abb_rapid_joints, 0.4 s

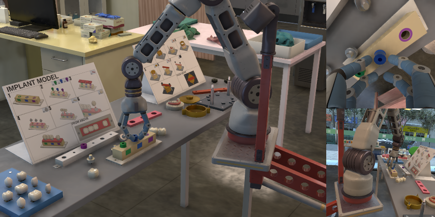R joints -32 21 119 13 41 172, 667 275 72, -7 12 -99, -86 -51 0, 29, tips 18 -23 146, 18 22 146, -18 13 143, -18 -13 143. Torso joints 369. Base. Camera 82 1785 826, 28 -88 -37, -95 -30 0
MoveAbsJ [-32.2,20.6,119.2,12.6,40.8,171.9], vmax, fine, tool0;
g_MoveTo 29.5;
Set_thumb [18.3,-23.3,146.3];
Set_index [18.4,22.2,146.4];
Set_middle [-18.4,12.8,143.4];
Set_ring [-18.4,-12.8,143.5];
Set_torso [369.1];
Set_base [0.0,0.0,0.0];

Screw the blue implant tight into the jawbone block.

MoveAbsJ [-32.7,21.5,116.8,8.2,47.5,132.2], vmax, fine, tool0;
g_MoveTo 28.8;
Set_thumb [18.3,-22.2,146.3];
Set_index [18.4,22.5,146.4];
Set_middle [-18.4,21.8,146.4];
Set_ring [-18.4,-21.8,146.5];
